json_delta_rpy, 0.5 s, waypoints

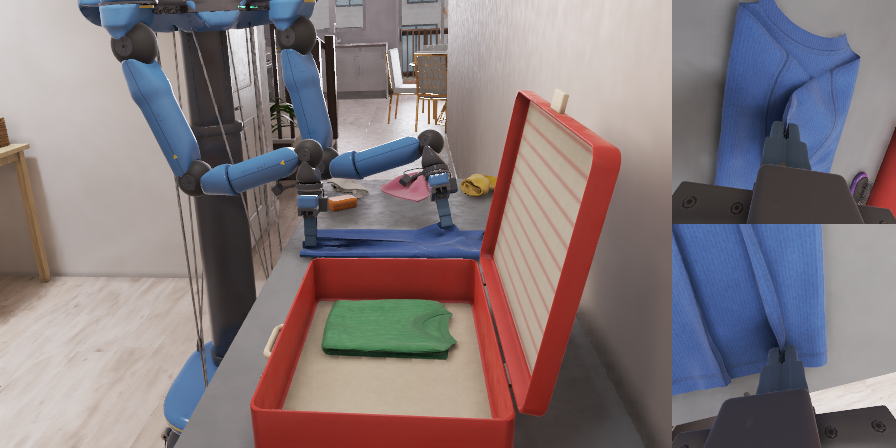R 357 120 31, 11 -7 -99, 85 -51 13, 4. L 466 461 51, 51 -9 -85, 75 -44 50, 3. Base. Camera 1729 -392 574, -87 37 -32, 41 91 -4

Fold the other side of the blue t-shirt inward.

{"right": {"position": {"x": -2.4, "y": 1.6, "z": -9.5}, "rotation": {"roll": -0.2, "pitch": -0.7, "yaw": 0.0}, "grip": 0.02}, "left": {"position": {"x": -6.6, "y": 3.5, "z": -25.3}, "rotation": {"roll": -1.1, "pitch": -1.9, "yaw": 0.0}, "grip": 0.01}, "base": {"forward": 0.1, "left": 0.1, "turn_left": 0.0}}
